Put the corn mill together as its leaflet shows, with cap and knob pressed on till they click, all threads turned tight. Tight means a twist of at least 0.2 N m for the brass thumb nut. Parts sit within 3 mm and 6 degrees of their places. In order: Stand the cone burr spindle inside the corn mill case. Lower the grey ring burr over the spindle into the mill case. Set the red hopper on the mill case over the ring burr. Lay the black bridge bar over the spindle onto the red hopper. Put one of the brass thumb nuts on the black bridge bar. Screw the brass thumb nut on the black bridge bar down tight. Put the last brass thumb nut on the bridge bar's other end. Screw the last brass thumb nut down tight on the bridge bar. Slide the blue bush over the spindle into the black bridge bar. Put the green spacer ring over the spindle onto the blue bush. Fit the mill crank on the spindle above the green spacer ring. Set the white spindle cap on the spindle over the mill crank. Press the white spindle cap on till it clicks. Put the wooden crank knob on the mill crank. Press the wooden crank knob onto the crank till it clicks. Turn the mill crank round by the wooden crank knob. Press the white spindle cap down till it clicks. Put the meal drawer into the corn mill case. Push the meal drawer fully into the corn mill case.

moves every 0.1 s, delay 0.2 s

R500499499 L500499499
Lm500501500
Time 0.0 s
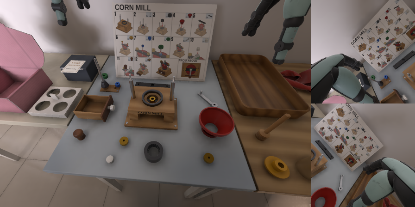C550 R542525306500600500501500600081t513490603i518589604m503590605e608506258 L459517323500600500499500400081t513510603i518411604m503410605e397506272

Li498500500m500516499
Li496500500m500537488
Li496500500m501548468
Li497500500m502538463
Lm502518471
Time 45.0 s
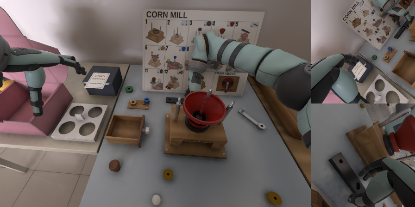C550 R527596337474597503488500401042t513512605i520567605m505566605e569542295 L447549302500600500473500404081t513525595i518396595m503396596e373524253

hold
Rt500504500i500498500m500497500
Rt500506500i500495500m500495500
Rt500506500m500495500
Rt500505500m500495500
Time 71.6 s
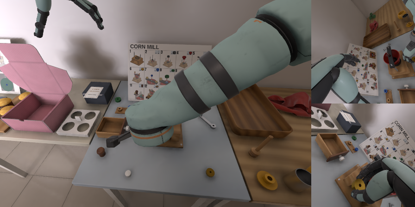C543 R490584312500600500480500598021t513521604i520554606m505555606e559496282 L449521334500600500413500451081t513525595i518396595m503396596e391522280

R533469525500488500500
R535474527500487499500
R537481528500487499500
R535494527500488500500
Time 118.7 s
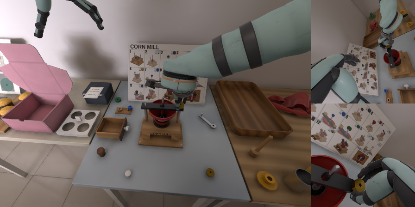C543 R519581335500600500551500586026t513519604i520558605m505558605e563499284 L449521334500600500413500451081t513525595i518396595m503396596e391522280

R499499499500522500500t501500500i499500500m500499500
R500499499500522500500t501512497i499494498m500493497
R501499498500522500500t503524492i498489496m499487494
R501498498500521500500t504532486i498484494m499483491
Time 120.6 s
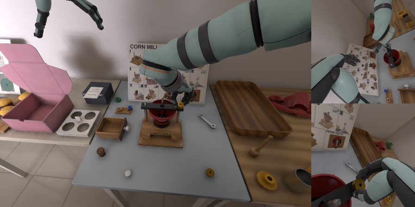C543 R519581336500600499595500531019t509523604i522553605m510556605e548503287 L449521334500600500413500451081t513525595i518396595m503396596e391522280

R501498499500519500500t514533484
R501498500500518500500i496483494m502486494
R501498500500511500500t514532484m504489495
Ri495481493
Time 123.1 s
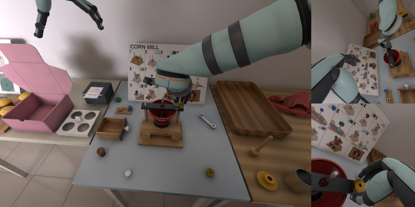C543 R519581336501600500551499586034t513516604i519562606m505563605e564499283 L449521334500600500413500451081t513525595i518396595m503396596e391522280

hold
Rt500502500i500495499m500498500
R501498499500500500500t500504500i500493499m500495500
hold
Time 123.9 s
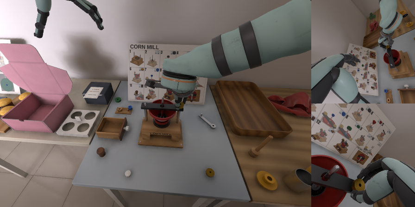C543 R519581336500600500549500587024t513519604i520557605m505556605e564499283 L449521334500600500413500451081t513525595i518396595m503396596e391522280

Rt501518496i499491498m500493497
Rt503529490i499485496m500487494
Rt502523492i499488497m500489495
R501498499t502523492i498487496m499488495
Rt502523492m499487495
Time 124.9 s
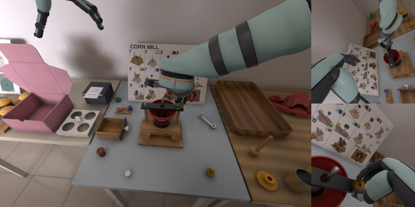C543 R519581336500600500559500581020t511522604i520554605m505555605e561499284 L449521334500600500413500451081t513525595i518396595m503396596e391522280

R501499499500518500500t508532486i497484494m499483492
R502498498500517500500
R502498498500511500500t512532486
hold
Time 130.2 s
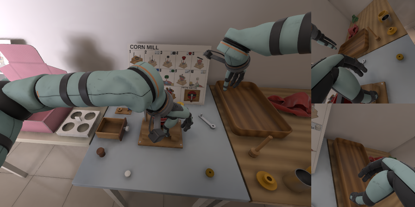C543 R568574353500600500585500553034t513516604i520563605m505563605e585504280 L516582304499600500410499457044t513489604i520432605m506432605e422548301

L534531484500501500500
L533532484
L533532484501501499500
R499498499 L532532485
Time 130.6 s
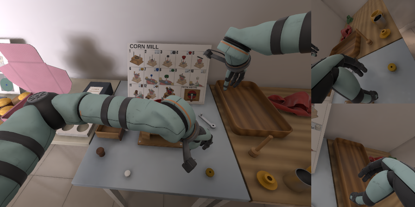C543 R568574353500600500585500553034t513516604i520563605m505563605e584503279 L531597297499600500409499458044t513489604i520432605m506432605e437558302

L526528487500501499500
L519523490
L510512495
L502503498
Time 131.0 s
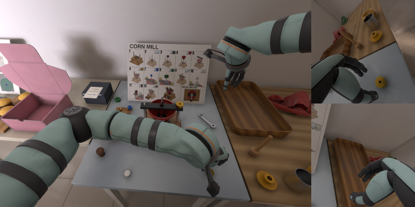C543 R568574353500600500585500553034t513516604i520563605m505563605e584503280 L543610292500600500409499459044t513489604i520432605m506432605e449567300

hold
hold
hold
hold
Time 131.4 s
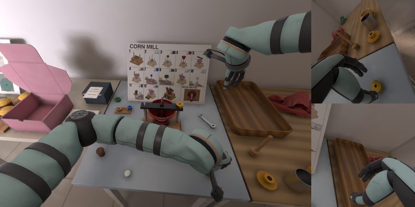C543 R568574353500600500585500553034t513516604i520563605m505563605e584503280 L544611291500600500409500459044t513489604i520432605m506432605e450568299

L498498500
R498498499 L497498500
hold
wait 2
L499506499
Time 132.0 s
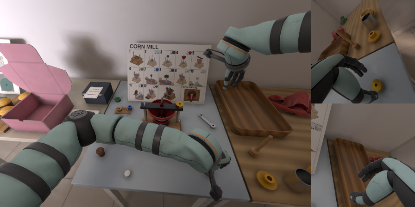C543 R568574353500600500585500553034t513516604i520563605m505563605e584504280 L543611292500600500409500459044t513489604i520432605m506432605e450568299

L500514499
L500518499
L499517499
L499512499
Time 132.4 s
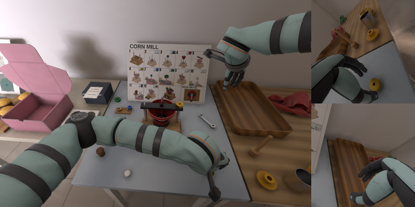C543 R568574353500600500585500553034t513516604i520563605m505563605e584504280 L543615292500600500409500459044t513489604i520432605m506432605e449572298

L499506499
L499502499
L499500499
hold
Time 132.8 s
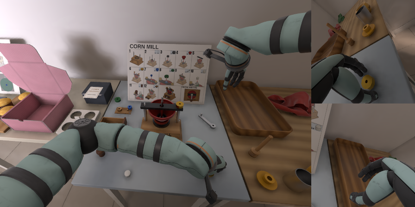C543 R568574353500600500585500553034t513516604i520563605m505563605e584504280 L543620292500600500409500459044t513489604i520432605m506432605e449574297

hold
Lt500497500i500503500m500503500
Lt500495500i500505500m500505500
hold
Lt500496500i500505500m500505500
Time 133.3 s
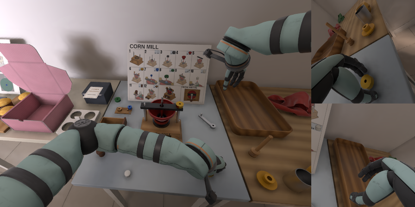C543 R568574353500600500585500553034t513516604i520563605m505563605e584504280 L543621292500600500409500459040t513487604i520434605m506435605e449574297

Lt500496500i500505500m500505500
Li500505500m500505500
Lt500496500i500505500m500505500
Lt500496500i500505500m500505500
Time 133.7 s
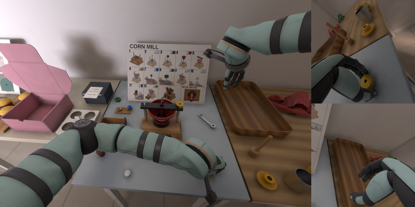C543 R568574353500600500585500553034t513516604i520563605m505563605e584504280 L543620292500600500409500459030t513483604i520440605m506441605e449574297

Li500505500m500505500
Lt500496500i500505500m500505500
Lt500498500i500501500m500501500
Lt500492498i499503499m500502499
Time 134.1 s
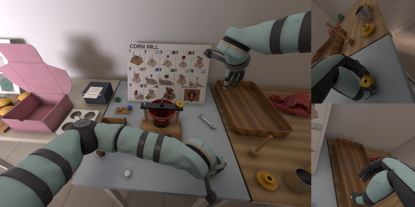C543 R568574353500600500585500553034t513516604i520563605m505563605e584504280 L543620292500600500409500459023t513481605i520445606m506446606e449574297

Lt501486497i499505498m499504498
Lt501486496i499506498m499505497
L499496500t501486496i499508498m499507497
L498485500501498500500
L495471502501495500500m500507498
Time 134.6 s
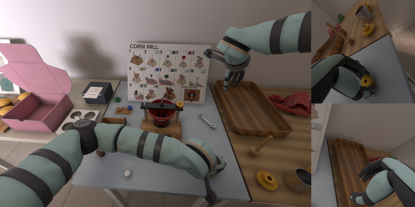C543 R568574353500600500585500553034t513516604i520563605m505563605e584504280 L543620292500600500409500459021t513479604i520445605m505445605e449574297

L488460508500490500500
L481455514500486500500
L475455518500484500500
L472457521500484500500
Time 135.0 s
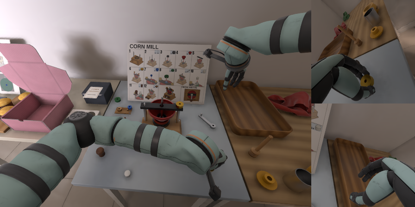C543 R568574353500600500585500553034t513516604i520563605m505563605e584503280 L540607295500600500414500449021t513479604i520445606m505446605e446564301

L470459523500484500500
L468462524500484500500
L467463524500483500500
L466464526500483500500
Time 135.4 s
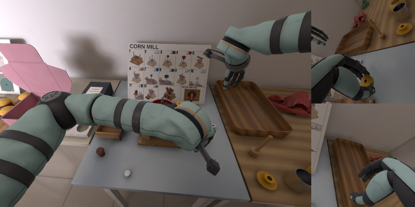C543 R568574353500600500585500553034t513516604i520563605m505563605e584504280 L528589304500600500429501430021t513479604i520445606m505446605e436550303

L465467527500484501500
L464469528500484501500
L463471528500484500500
L462474529500484500500
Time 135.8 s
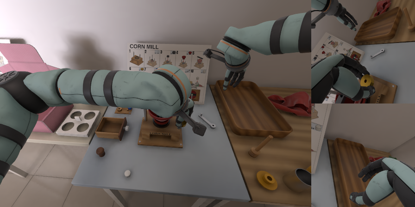C543 R568574353500600500585500553034t513516604i520563605m505563605e584504280 L513575316500600500448500414021t513479604i520445606m505446605e425538301

L461479530500484501500e477490492
L460486531501484501500e480497493
L465502527501485500500
L473517520500486500500
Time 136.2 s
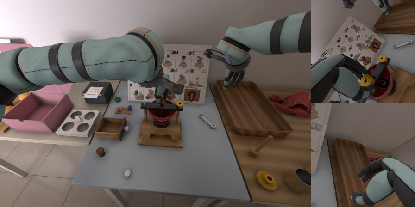C543 R568574354500600500585500553034t513516604i520563605m505563605e584504280 L496566330500600500471500404021t513479604i520445606m505446605e414533297

R499498499 L484524511500490501500
L495523504501494501500t500487497
R500498498 L500514500
hold
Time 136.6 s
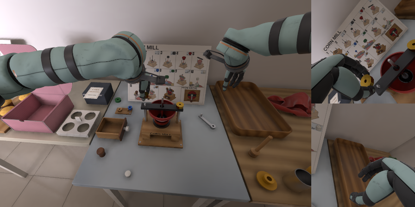C543 R568574354500600500585500553034t513516604i520563605m505563605e584504280 L487574338500600500488500401021t513479604i520445606m505446605e411537297

L500499498
hold
hold
hold
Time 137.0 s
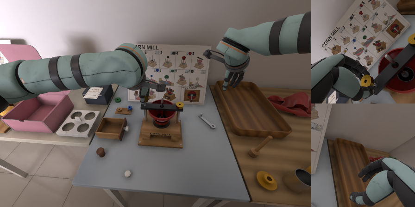C543 R568574354500600500585500553034t513516604i520563605m505563605e584504280 L487576338500600501489501401021t513479604i520446605m505446605e411538297

hold
L500498498
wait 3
L501499498
L501500498
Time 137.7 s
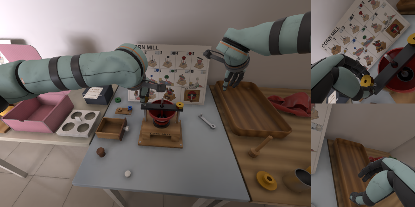C543 R568574354500600500585500553034t513516604i520563605m505563605e584504280 L487576338500600501489501401021t513479604i520446605m505446605e411538297

L501503498
L500506499
L500507499
L500506499
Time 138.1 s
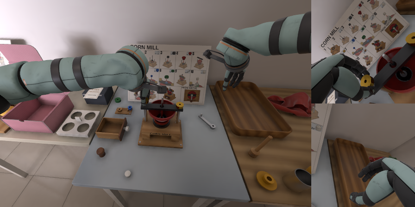C543 R568574354500600500585500553034t513516604i520563605m505563605e584504280 L487578338500600501489501401021t513479604i520446605m505446605e412539297

L499503498
hold
L500499498
hold
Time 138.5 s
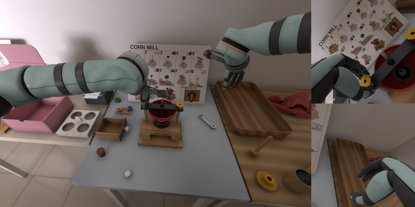C543 R568574353500600500585500553034t513516604i520563605m505563605e584504280 L487580338500600501489501401021t512478604i520445606m505445605e411540297

L500499498500502500500t502485496i499509497m500508497
L500499498500511500500t502484496i498510497m500509497
L500499498499522500500t502483495m500509496
L500499498499534500500
L500499498500543500500
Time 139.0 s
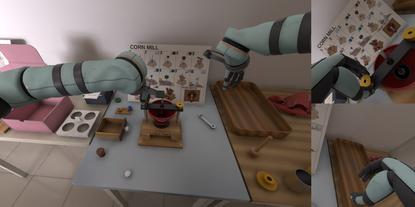C543 R568574353500600500585500553034t513516604i520563605m505563605e584504280 L487580338500600501478501402020t512478604i520446605m505445605e408543296

L500499498500547500500
L500499498500548500500
L500499498500548500500e506523502
L500499499500548500500
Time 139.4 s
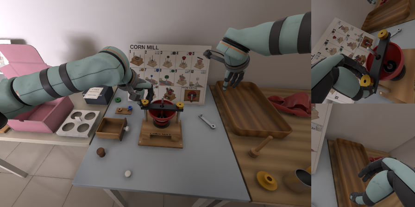C543 R568574353500600500585500553034t513516604i520563605m505563605e584504280 L487580338499600500424499435020t513478604i519445605m505445605e403552294

L500499499499548500500
L500499499499547500500
L501499499500547500500
L501499498500548500500
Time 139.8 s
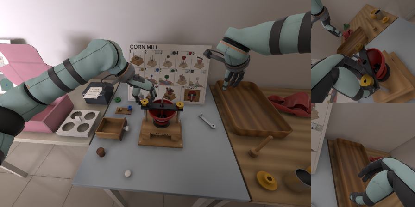C543 R568574353500600500585500553034t513516604i520563605m505563605e584504280 L487580338500600500400500502020t513478604i519445605m505446605e412557298

L500499498500548500500
L500499499501544501500
L501498499501527501500
hold
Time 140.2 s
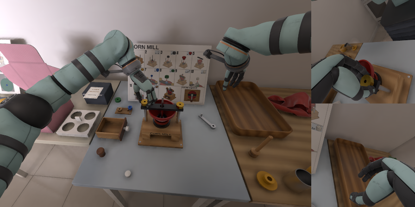C543 R568574353500600500585500553034t513516604i520563605m505563605e584504280 L487580338501600500427501568020t514479604i519446605m505446605e429552302

Lt498482495m500507498
hold
L500499499t498487497i499507498m500505499
L499500499501495500500t499495499i500503499m500502499
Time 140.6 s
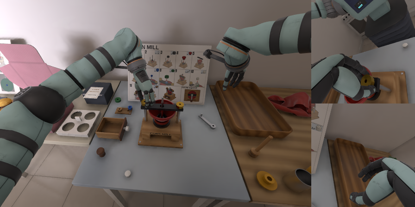C543 R568574353500600500585500553034t513516604i520563605m505563605e584504280 L487580338501600500438500578020t515479604i519446605m505447605e432551302

L499500499500486500500t500501500i500499500m500500499
L498501499500470501500m500499499
L498501499500456501500t501501500i499498500m500498500
L498499499501450500500t501502500i500497500m500498500
